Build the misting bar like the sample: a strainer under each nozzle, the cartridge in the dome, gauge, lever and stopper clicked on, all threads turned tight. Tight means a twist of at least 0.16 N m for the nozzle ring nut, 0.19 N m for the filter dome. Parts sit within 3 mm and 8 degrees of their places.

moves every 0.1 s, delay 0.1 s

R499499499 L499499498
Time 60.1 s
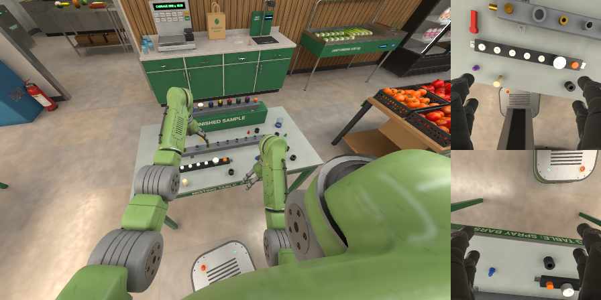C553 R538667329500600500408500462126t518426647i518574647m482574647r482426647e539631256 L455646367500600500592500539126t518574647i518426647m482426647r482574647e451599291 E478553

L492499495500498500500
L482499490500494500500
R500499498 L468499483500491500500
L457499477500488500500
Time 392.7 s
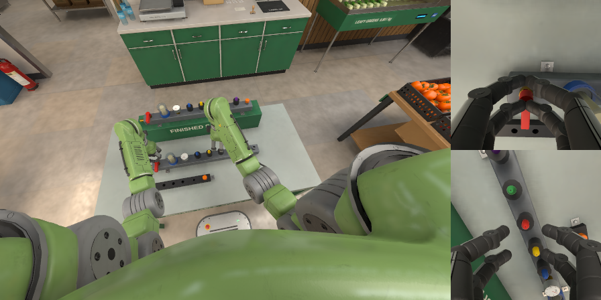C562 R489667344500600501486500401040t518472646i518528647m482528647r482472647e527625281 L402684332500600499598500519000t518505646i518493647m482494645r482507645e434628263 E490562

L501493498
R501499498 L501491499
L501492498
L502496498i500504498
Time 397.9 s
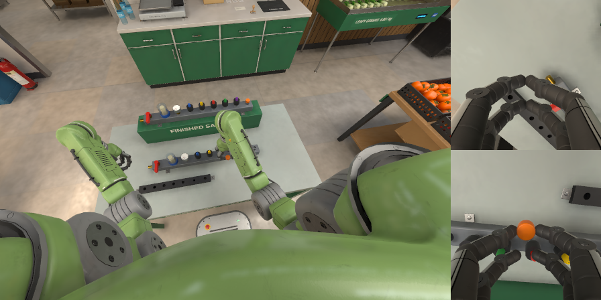C562 R504671335499600499403499476020t518483647i518519647m482515646r482485646e536634270 L377667314500600500549500587000t518506646i518493646m482494646r482507646e426623258 E490562

R545499526501520499500t500507498i500490497m500494498r500506498
R546499526501520499500t500506498i500491497
R546500525500520499500t500505498i500492498m500499500r500501500
R544501525500520499500t500504498i500493498m500502500r500498500
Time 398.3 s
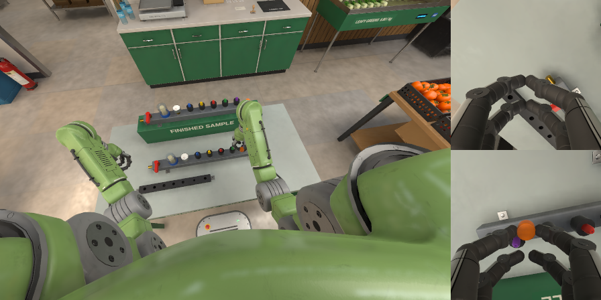C562 R521670345499600499400499502019t518483647i518518646m482510644r482490644e539634274 L377667314500600500549500587000t518506646i518493646m482494646r482507646e426623257 E490562

R542502524501519499500t500503499i500495499m500504501r500497501 Lm500504499
R536506520501518499500i500496499r500496501
R528510515501517499500t500505498i500493497m500500501r500500501
R516511509501512500500t500506498i500491497m500497499r500503499
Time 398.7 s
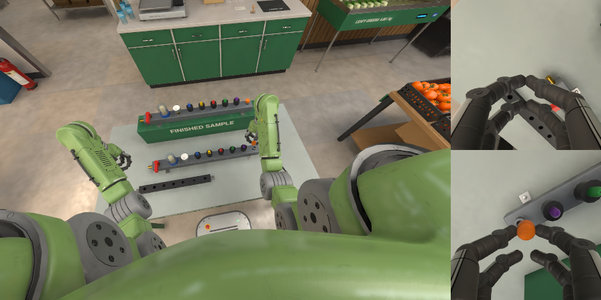C563 R538673355500600499405500531020t518483647i518519647m482513645r482487645e542634281 L377667314500600500549500587000t518506646i518493646m482494646r482507646e426623257 E490562

R507510503500506500500t500507498i500490497m500495499r500505499
R502506500m500497499 Li500504499
Rt500506498i500491498m500499500r500501500e499489496
R500500499501500500500t500505499i500493498m500502501r500498501
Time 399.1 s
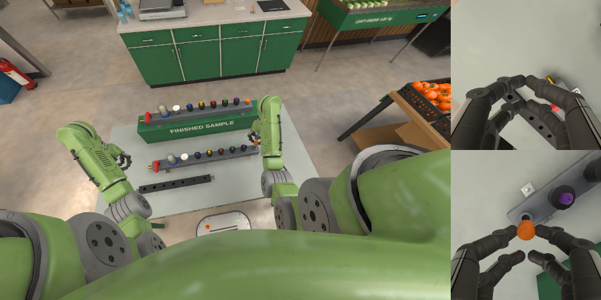C563 R541677357500600499408500539019t518483647i518518647m482510644r482491644e544635283 L377667314500600500549500587000t518506646i518493646m482494646r482507646e426623257 E490562

Rt500504499i500494498m500504501r500496501
Rt500503499i500495498m500504501r500495501
R500500499t500503499i500496499m500504501
R501507498t500502499i500497499m500503501r500497501
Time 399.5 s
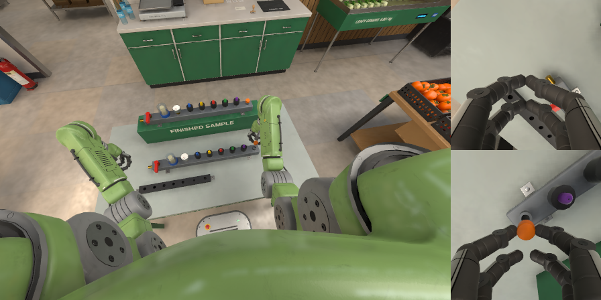C563 R541677357500600500408500539020t518483647i518518647m482513645r482487645e544635283 L377667314500600500549500587000t518506646i518493646m482494646r482507646e426623257 E490562

R501514498r500498501
R501517498i500497499m500502501
R501515499t500503499i500496499m500501500
R501512499t500504498i500495498m500499499r500501499
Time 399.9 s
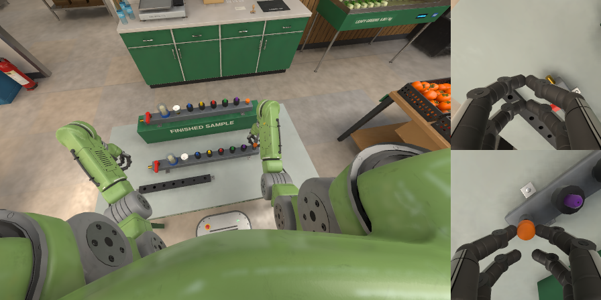C563 R541683357500600500408500539020t518483647i518519647m482516646r482485646e544637282 L377667314500600500549500587000t518506646i518493646m482494646r482507646e426623257 E490562

R500509499t500503499i500496499m500498499
R500506499t500501500i500499500m500499500r500501500
R500503499t500499500i500501500m500501501r500499501
R501502499t500498500i500501500m500503501r500497501
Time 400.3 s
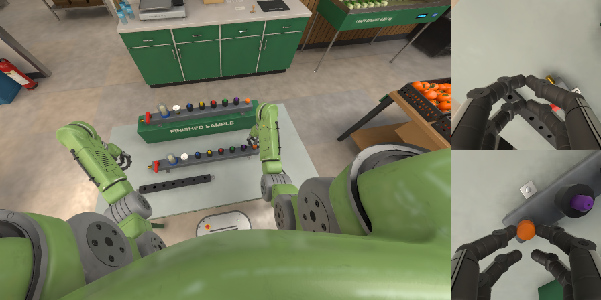C563 R541687357500600500408500539021t518482647i518519647m482514645r482486646e544638281 L377667314500600500549500587000t518506646i518493646m482494646r482507646e426623257 E490562

Rt500498500i500502500m500504500r500497500
Rt500497500i500503500m500504500r500496500
Rt500495500i500505500m500506500r500493500
Ri500503500
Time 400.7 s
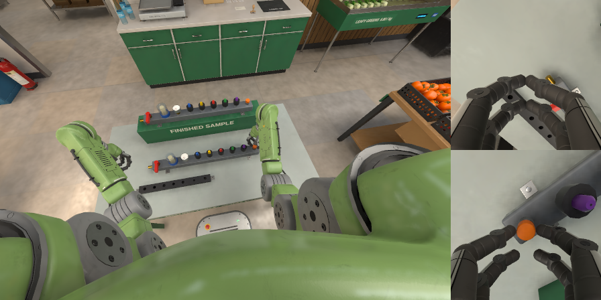C563 R541687357500600500408500539026t518480647i518522647m482518646r482483646e544638281 L377667314500600500549500587000t518506646i518493646m482494646r482507646e426623257 E490562

hold
Rm500502501
R500494499r500498501
R500486499t500501500i500498500r500500501
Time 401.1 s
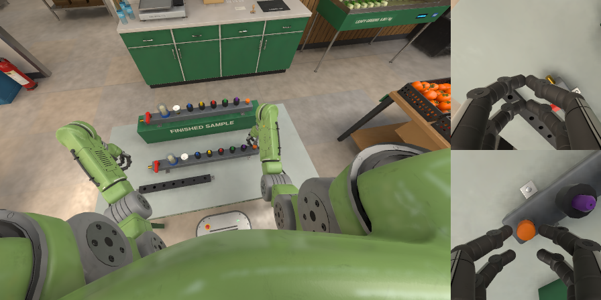C563 R541687357500600500408500539032t518476647i518524647m482523646r482478646e544638281 L377667314500600500549500587000t518506646i518493646m482494646r482507646e426623257 E490562

R500486499t500506500i500494500m500495500r500504500
R500491499r500506500
R500495499t500506500i500494500m500494500r500506500
Rt500506500i500494500m500495500r500505500
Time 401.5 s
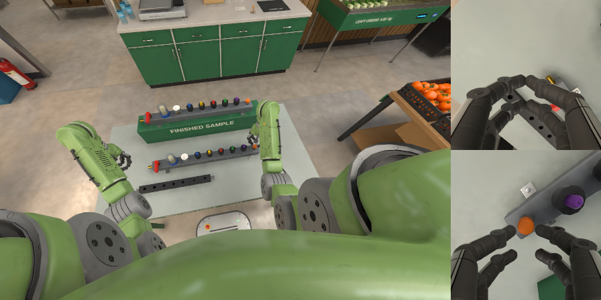C562 R541682357500600500408500539021t518482647i518518647m482519647r482482647e544637282 L377667314500600500549500587000t518506646i518493646m482494646r482507646e426623257 E490562

Rt500506500i500494500m500495500r500506500
Rt500506500i500494500m500494500r500506500
R501501499t500506500i500494500m500495500r500506500
Rt500506500i500494500m500494500r500506500
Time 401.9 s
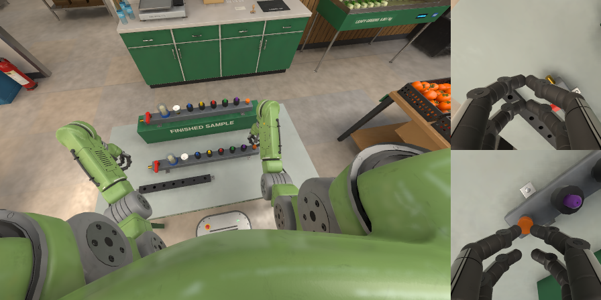C563 R541682357500600500408500539007t518489647i518512647m482513647r482488647e544637282 L377667314500600500549500587000t518506646i518493646m482494646r482507646e426623257 E490562

R500501499t500506500i500494500m500494500r500506500
R500502500t500505500i500494500m500494500r500506500
R501503499t500501499i500498499m500497499r500503499
R501503499t500512494i500482491m500484492r500516492
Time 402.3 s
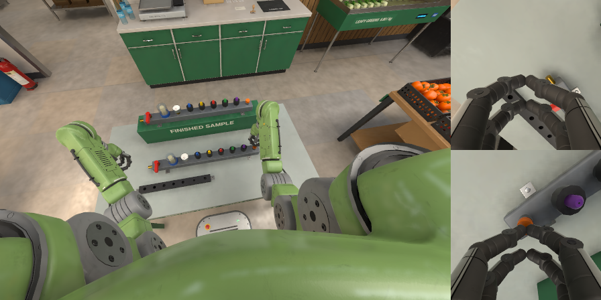C563 R541683357500600500408500539000t518494647i518508648m482508647r482493647e544637282 L377667314500600500549500587000t518506646i518493646m482494646r482507646e426623257 E490562

R501502499t500506497i500492496m500494497r500507497
Rt500505499
R501501499i500494498r500505498
Rt500519490i500473485m500474486r500526485
Rt500531478i500457466m500459468r500542467
R500503499t500536471i500451455m500453457r500547456
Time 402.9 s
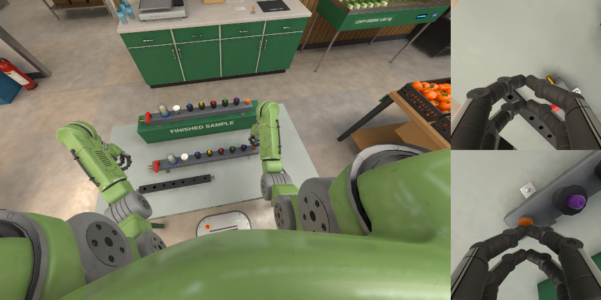C562 R541684357500600500408500539000t518496647i518506647m482505646r482495646e544638282 L377667314500600500549500587000t518506646i518493646m482494646r482507646e426623258 E490562

R500506499t500535472m500454458
R501509498i500452457r500546458
R501513498 Li500503499
R501516498
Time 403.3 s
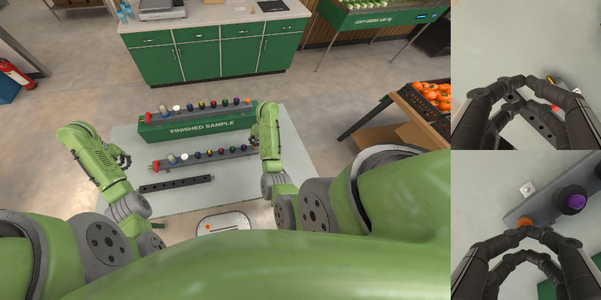C562 R541684358499600500408499539000t518497645i518506646m482505645r482496646e544638283 L377667314500600500549500587000t518506646i518493646m482494646r482507646e426623258 E490562

R501517498t500534474
R502518498
hold
R502514498
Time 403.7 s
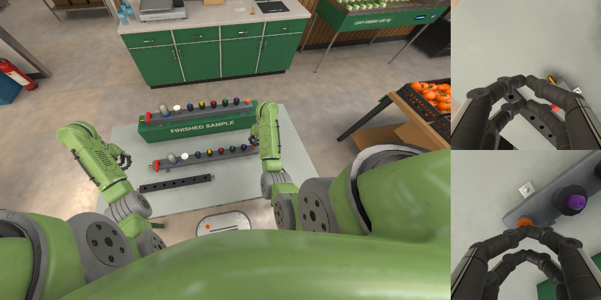C562 R541685359499600500408499539000t518497645i518505645m482505645r482496646e544638285 L377667315500600500549500587000t518506646i518493646m482494646r482507646e427623260 E490562

R502509498
R501504498
R501498498
R501494498
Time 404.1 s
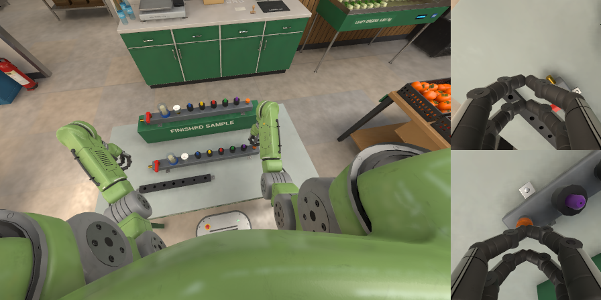C562 R541684358499600499408500539000t518497645i518505645m482505645r482496646e544637283 L377667314500600500549500587000t518506646i518493646m482494646r482507646e426623258 E490562

R501491498
R501492498i500452457
R500495498
hold
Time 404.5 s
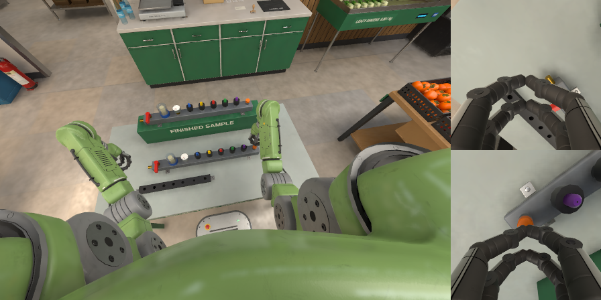C563 R541682357500600500408500539000t518497645i518505646m482505645r482496646e544637282 L377667314500600500549500587000t518506646i518493646m482494646r482507646e426623257 E490562

hold
R501500500
Rt500529479i500458466m500460468r500540467
R501497499t500525483i500462472m500465473r500536472
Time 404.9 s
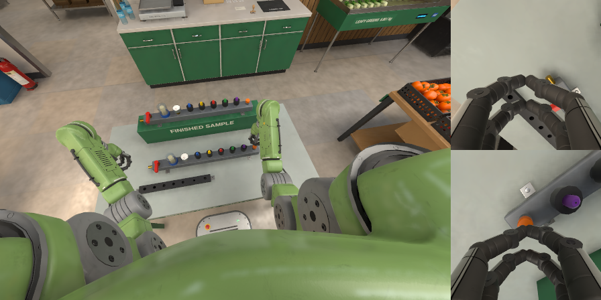C563 R541681357500600500408500539000t518497645i518505646m482505645r482496646e544637282 L377667314500600500549500587000t518506646i518493646m482494646r482507646e426623257 E490562

R499488498t500509492i500479486m500481486r500519486
R495477495t500480500i500513499m500514499r500485499
R486468488t500468501i500536501m500536501r500463501
R476465480t500464502i500539503m500538503r500462503 Li500504498
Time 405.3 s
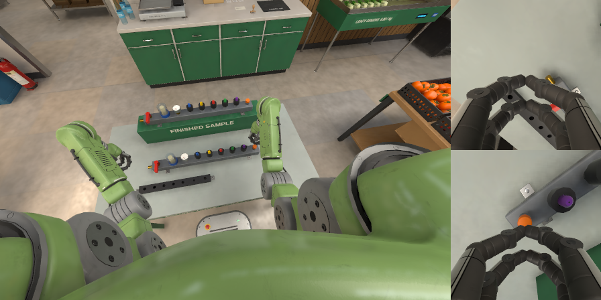C563 R540676356500600500408500539000t518492644i518504644m482506644r482495644e543636282 L377667314500600500549500587000t518506646i518493646m482494646r482507646e426623257 E490562

R468472471t500476501m500528502
R465483463t500490500i500512500r500488500
R469493455m500503500
R476498451t500501500r500500499
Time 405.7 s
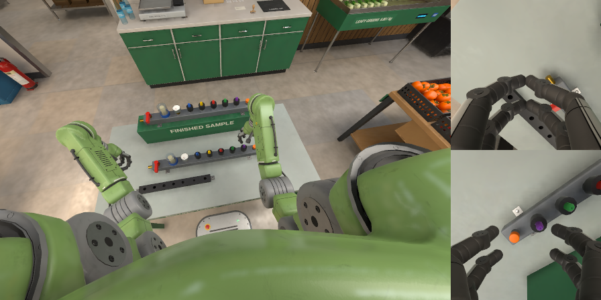C563 R527665344500600501408500539068t518458646i518541647m482541647r482458647e541630273 L377667314500600500549500587000t518506646i518493646m482494646r482507646e426623257 E490562

R484500452i500499500m500499500
R491501457r500501500
R495504468t500501500r500501500
R498506480499500500500m500499500 Li500503499
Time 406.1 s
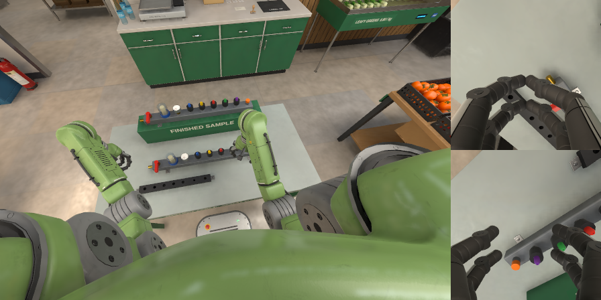C562 R519664323500600501408500539067t518459646i518541647m482542647r482458647e544630254 L377667314500600500549500587000t518506646i518493646m482494646r482507646e426623258 E490562

R500505490
Rt500501500i500499499m500499500r500501500
Rm500499500
hold
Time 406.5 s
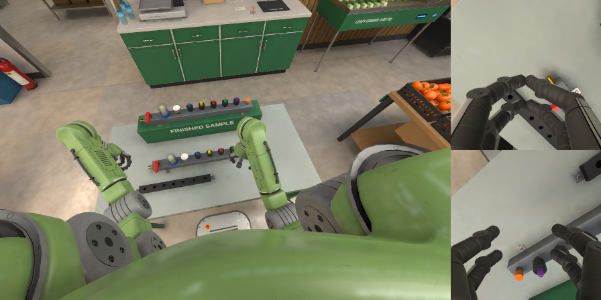C562 R519666319500600500408500539065t518459646i518541647m482541647r482459647e545631252 L377667314500600500549500587000t518506646i518493646m482494646r482507646e426623258 E490562

hold
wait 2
R500500498
hold
hold
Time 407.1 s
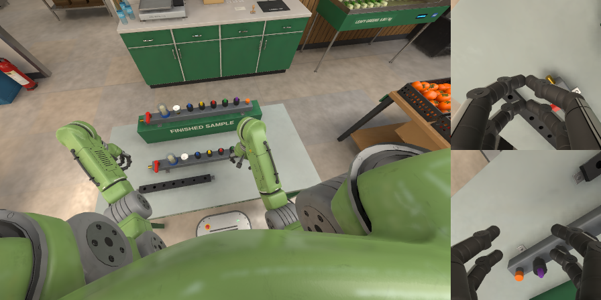C562 R519666319500600500408500539065t518460646i518540646m482541647r482459647e545631252 L377667314500600500549500587000t518506646i518493646m482494646r482507646e426623258 E490562

hold
Lt500502499i500500499m500500499r500500499
Lt500515501i500487501m500487501r500512501
Lt500527501i500474501m500474501r500524501
Lt500527501i500472501m500472501r500526501
Li500481500
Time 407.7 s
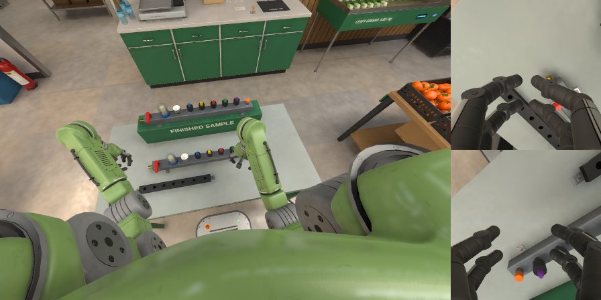C562 R519666319500600500408500539065t518460646i518540646m482541647r482459647e545631252 L377667314500600500549500587031t518525647i518477647m482479647r482521647e426623258 E490562

hold
Lt500501500i500498500m500497500
Lr500501500
hold
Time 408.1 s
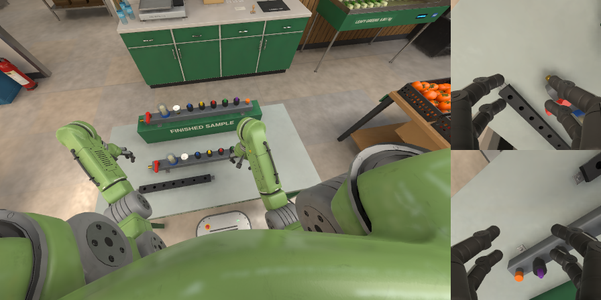C562 R519666319500600500408500539065t518460646i518540646m482541647r482459647e545631252 L377667314500600500549500587056t518536647i518464647m482465647r482535647e426623258 E490562

hold
Lt500499500i500501500r500499500
hold
hold
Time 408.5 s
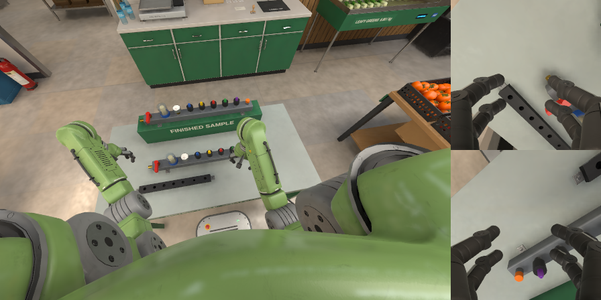C562 R519666319500600500408500539065t518460646i518540646m482541647r482459647e545631252 L377667314500600500549500587055t518535647i518465647m482465647r482535647e426623258 E490562

hold
hold
hold
hold
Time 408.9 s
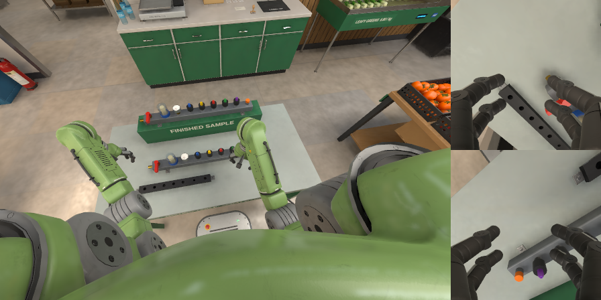C562 R519666319500600500408500539065t518460646i518540646m482541647r482459647e545631252 L377667314500600500549500587054t518535647i518465647m482465647r482534647e426623258 E490562

done
